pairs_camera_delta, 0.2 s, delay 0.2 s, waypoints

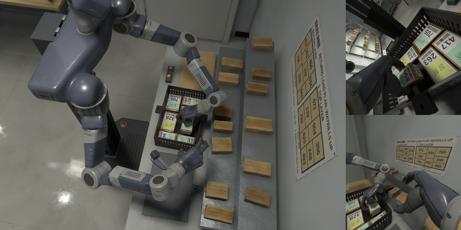R 75 124 1070, 12 -28 95, 87 -44 -24, 76, tips 15 1 124, 24 92 126, 6 92 125, -10 40 66, -21 39 60. L 76 36 1362, -6 68 73, 98 19 -9, 55, tips 15 -11 124, 24 -81 126, 6 -81 125, -10 -43 56, -22 -42 51. Base. Camera 1312, 0 -47 -88

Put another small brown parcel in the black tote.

R: position x=+0 y=+0 z=+0 rotation rx=+0.2 ry=+0.6 rz=-0.3 grip=+1 thumb thumb_x=+0 thumb_y=+0 thumb_z=+0 index index_x=+0 index_y=+0 index_z=+0 middle middle_x=+0 middle_y=+0 middle_z=+0 ring ring_x=+0 ring_y=+1 ring_z=-2 little little_x=+0 little_y=+0 little_z=+0 | L: position x=+2 y=-1 z=+3 rotation rx=-1.5 ry=+0.1 rz=-0.1 grip=-14 thumb thumb_x=+1 thumb_y=-15 thumb_z=-2 index index_x=-1 index_y=+6 index_z=-1 middle middle_x=+0 middle_y=+8 middle_z=-1 ring ring_x=+0 ring_y=+0 ring_z=+0 little little_x=+0 little_y=+0 little_z=+0 | base forward=+0 left=+0 turn_left=+0.1
